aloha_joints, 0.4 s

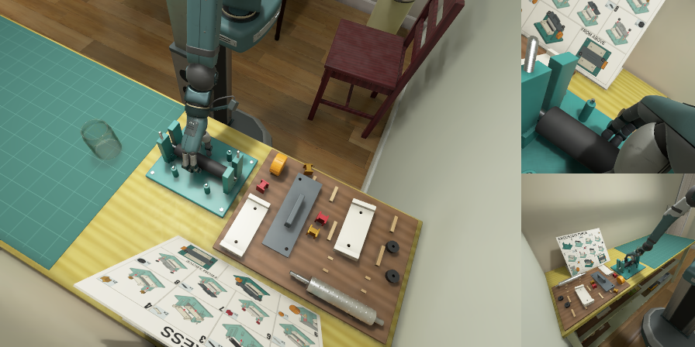R joints 74 31 125 -16 20, 224 -487 54, 22 -2 -98, 1 -100 3, 46, tips 15 17 124, 21 78 125, 4 77 126. Torso joints 694. Base. Camera 504 -803 790, -14 44 -89, 88 47 9
[1.296, 0.533, 2.189, -0.282, 0.340, 0.48, 0.015, 0.017, 0.124, 0.021, 0.078, 0.125, 0.004, 0.077, 0.126, 0.694, 0.000, 0.000, 0.000]

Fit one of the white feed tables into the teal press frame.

[1.296, 0.501, 2.194, -0.254, 0.340, 0.49, 0.016, 0.016, 0.124, 0.021, 0.077, 0.125, 0.004, 0.079, 0.126, 0.695, 0.000, 0.000, 0.001]
